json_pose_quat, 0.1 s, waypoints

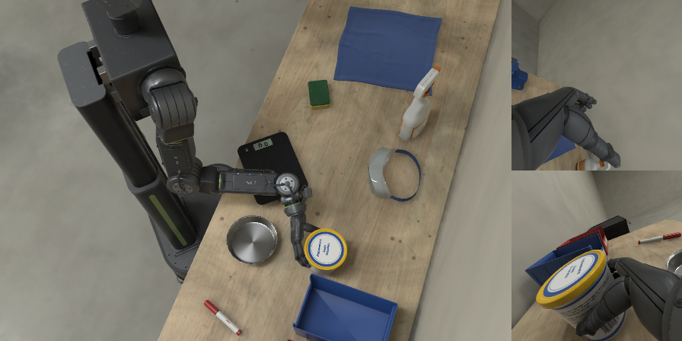R 290 -556 71, 49 -76 -43, -84 -55 0, 81, tips 10 -8 103, 17 98 98, 3 97 101, -11 94 100, -23 91 84. L 506 83 536, 48 -88 -1, -86 -47 18, 81, tips 13 10 103, 18 -89 104, 3 -89 105, -11 -90 102, -24 -88 86. Camera 77 -979 1569, 9 43 -90, 91 -40 -10
{"right": {"position": [0.290, -0.556, 0.071], "rotation": [0.255, 0.742, -0.403, 0.471], "gripper": 0.081, "thumb": [0.010, -0.008, 0.103], "index": [0.017, 0.098, 0.098], "middle": [0.003, 0.097, 0.101], "ring": [-0.011, 0.094, 0.100], "little": [-0.023, 0.091, 0.084]}, "left": {"position": [0.506, 0.083, 0.536], "rotation": [0.413, 0.640, -0.307, 0.570], "gripper": 0.081, "thumb": [0.013, 0.010, 0.103], "index": [0.018, -0.089, 0.104], "middle": [0.003, -0.089, 0.105], "ring": [-0.011, -0.090, 0.102], "little": [-0.024, -0.088, 0.086]}}

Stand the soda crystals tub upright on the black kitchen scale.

{"right": {"position": [0.283, -0.545, 0.108], "rotation": [0.257, 0.741, -0.402, 0.472], "gripper": 0.077, "thumb": [0.014, 0.022, 0.105], "index": [0.017, 0.087, 0.102], "middle": [0.004, 0.086, 0.103], "ring": [-0.010, 0.088, 0.102], "little": [-0.024, 0.092, 0.083]}, "left": {"position": [0.505, 0.085, 0.536], "rotation": [0.413, 0.640, -0.307, 0.571]}}
